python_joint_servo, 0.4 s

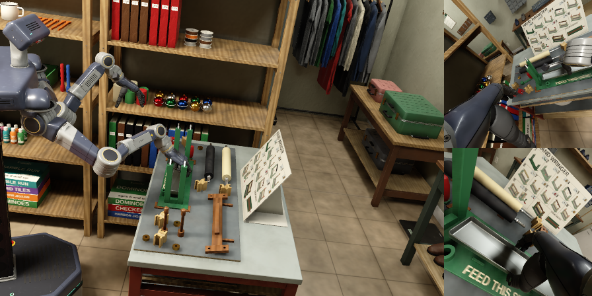R joints 33 69 -77 68 34 -73 61, 659 -232 56, 0 1 -100, 91 -41 0, 50, tips 15 15 124, 24 80 125, 6 80 125, -10 42 56, -22 41 51. L joints -69 83 47 96 -72 -98 -17, 484 15 300, 0 0 -100, -100 0 0, 96, tips 15 12 123, 21 -106 124, 4 -106 125, -13 -107 122, -28 -104 102. Torso joints 533. Base. Camera 11 -1828 1114, 42 78 -46, 90 -40 14
right.servo_j([0.568, 1.197, -1.352, 1.192, 0.588, -1.275, 1.065])
right.gripper.move(0.050)
right.move_thumb(0.015, 0.015, 0.124)
right.move_index(0.024, 0.080, 0.125)
right.move_middle(0.006, 0.080, 0.125)
right.move_ring(-0.010, 0.042, 0.056)
right.move_little(-0.022, 0.041, 0.051)
left.servo_j([-1.200, 1.444, 0.822, 1.675, -1.259, -1.712, -0.288])
left.gripper.move(0.096)
left.move_thumb(0.015, 0.012, 0.123)
left.move_index(0.021, -0.106, 0.124)
left.move_middle(0.004, -0.106, 0.125)
left.move_ring(-0.013, -0.107, 0.122)
left.move_little(-0.028, -0.104, 0.102)
torso.move(0.533)
base.move(0.000, 0.000, 0.000)

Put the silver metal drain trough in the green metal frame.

right.servo_j([0.566, 1.196, -1.343, 1.179, 0.606, -1.269, 1.048])
right.gripper.move(0.036)
right.move_thumb(0.017, 0.039, 0.119)
right.move_index(0.023, 0.067, 0.123)
right.move_middle(0.006, 0.069, 0.122)
right.move_ring(-0.010, 0.043, 0.055)
right.move_little(-0.021, 0.041, 0.051)
